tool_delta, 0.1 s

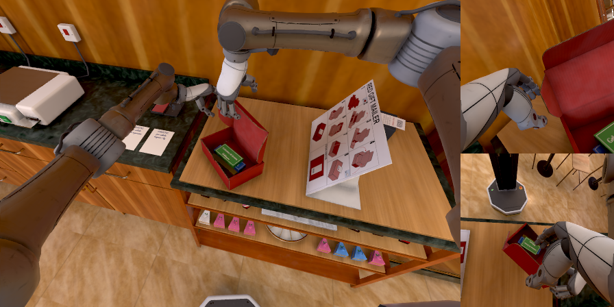R 45 386 512, 40 81 42, -63 58 -52, 75, tips 11 6 134, 25 96 135, 7 96 135, -11 97 131. L -48 543 680, 53 85 5, -72 48 -50, 49, tips 13 -18 134, 25 -83 135, 6 -83 136, -11 -84 131. Base. Head -2 50. Camera 721, 0 77 63, 100 0 0

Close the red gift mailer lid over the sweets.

R530476497486478491501t500499500i500500500m500500500r500501500 L502498501500500500499t500500500i500500500m500500500 B500500500
